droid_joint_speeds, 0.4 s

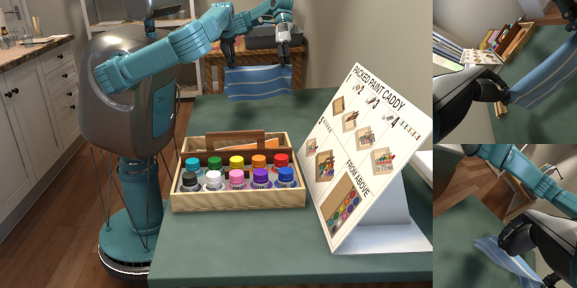R joints 128 13 -83 104 111 -58 -9, 405 99 182, 11 1 -99, -18 98 -1, 0, tips 17 43 121, 21 58 124, 5 40 122. L joints 118 40 -78 85 112 -74 -35, 596 142 183, 12 2 -99, -18 98 0, 0, tips 16 -54 122, 21 -68 125, 5 -41 122. Torso joints 136. Base. Camera 791 -1232 518, -30 85 -42, 95 30 -7

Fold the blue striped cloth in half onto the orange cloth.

[0.00, 0.00, 0.00, -0.01, 0.00, 0.00, 0.00, 1.00, 0.000, 0.000, 0.000, 0.000, 0.000, 0.000, 0.000, 0.000, 0.000, 0.00, 0.01, 0.00, 0.00, 0.00, 0.00, -0.01, 1.00, 0.000, 0.000, 0.000, 0.000, 0.000, 0.000, 0.000, 0.000, 0.000, 0.000, 0.002, -0.254, 0.093]
